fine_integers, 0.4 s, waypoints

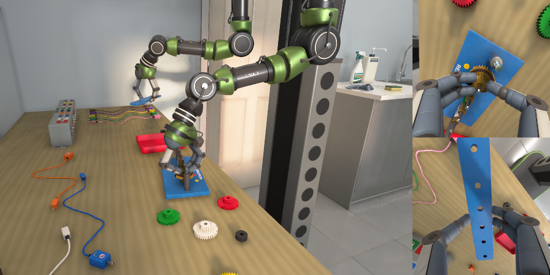R 424 -368 145, -2 1 -100, -77 64 2, 33, tips 0 -26 145, 12 25 146, -12 25 146. L 441 194 41, -8 -2 -100, 97 22 -8, 13, tips 0 15 128, 12 -15 131, -12 -15 130. Base. Camera 649 807 374, -38 -86 -33, -92 40 2
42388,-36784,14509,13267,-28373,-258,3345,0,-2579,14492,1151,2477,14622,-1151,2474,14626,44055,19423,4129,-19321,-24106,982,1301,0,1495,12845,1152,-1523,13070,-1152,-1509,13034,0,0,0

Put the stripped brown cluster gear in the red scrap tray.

42379,-36788,14554,13267,-28373,-261,1835,0,-572,13790,1152,810,14089,-1151,857,14130,44057,18882,9916,-19324,-24094,996,0,0,1011,12642,1152,-1065,12825,-1151,-1111,12811,-10,4,-1
